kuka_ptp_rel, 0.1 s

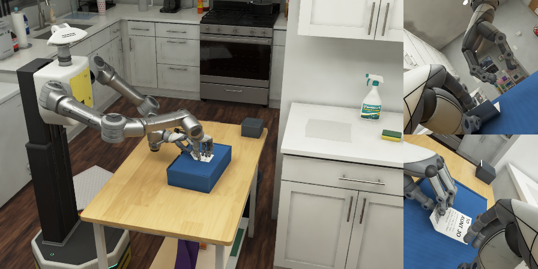R joints 73 41 -69 73 101 -54 -31, 764 -106 146, 0 0 -100, 33 94 0, 32, tips 15 27 134, 25 75 136, 6 75 135, -12 75 132. L joints 42 25 -71 90 -40 -63 96, 707 -15 112, 73 -10 -68, -67 10 -73, 0, tips 18 -44 133, 24 -58 134, 6 -59 135, -12 -55 131. Torso joints 743. Base. Camera 1169 -2017 1245, -18 87 -45, 98 21 0

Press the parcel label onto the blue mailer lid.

R: PTP_REL {A1 0.05, A2 -0.05, A3 -0.01, A4 0.00, A5 -0.03, A6 0.00, A7 0.08}
L: SET_index({index_x -0.6, index_y 1.3, index_z -0.7})
